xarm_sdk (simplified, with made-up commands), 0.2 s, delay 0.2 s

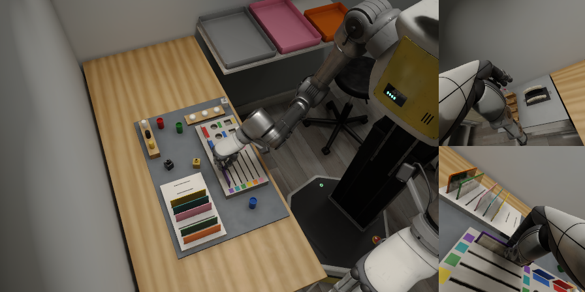R 525 -312 85, 9 -3 -99, 95 -29 10, 0, tips 17 40 134, 18 58 136, 7 48 68, -11 47 60. L 648 224 557, 0 0 -100, -100 0 0, 104, tips 9 10 133, 25 -112 135, 7 -113 135, -11 -113 131. Base. Camera 920 198 1156, -34 -46 -82, -81 59 0
right.set_servo_cartesian([525.1, -311.5, 84.8, 174.3, 0.2, 72.9])
right.set_gripper_position(0)
right.move_thumb(16.8, 40.4, 134.4)
right.move_index(17.7, 58.1, 136.1)
right.move_middle(7.1, 48.2, 67.9)
right.move_ring(-10.9, 46.8, 60.3)
left.set_servo_cartesian([647.5, 223.7, 556.7, 179.9, 0.0, -90.0])
left.set_gripper_position(850)
left.move_thumb(8.8, 9.9, 133.1)
left.move_index(24.9, -112.5, 134.8)
left.move_middle(6.5, -112.5, 135.3)
left.move_ring(-11.3, -113.2, 131.3)
base.move(0.0, 0.0, 0.0)

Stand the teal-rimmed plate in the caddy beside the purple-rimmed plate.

right.set_servo_cartesian([525.9, -311.6, 99.5, 174.2, 0.1, 72.9])
right.set_gripper_position(37)
right.move_thumb(15.8, 35.3, 134.4)
right.move_index(16.7, 65.2, 136.1)
right.move_middle(7.1, 46.6, 73.7)
right.move_ring(-10.9, 45.7, 66.2)
left.set_servo_cartesian([647.6, 223.9, 556.6, 179.9, 0.0, -90.0])
